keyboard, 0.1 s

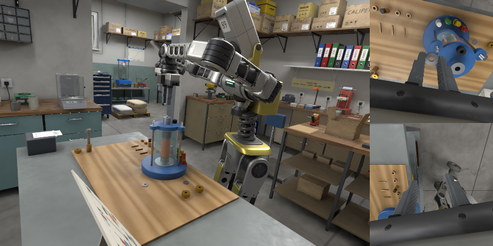R -124 151 1333, 0 100 0, 63 0 78, 47. L -66 158 916, 0 100 0, 59 0 -81, 21. Base. Camera 1301, 2 26 96, 100 -9 0

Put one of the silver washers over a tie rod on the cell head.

L> x21 B 0 0 0.9
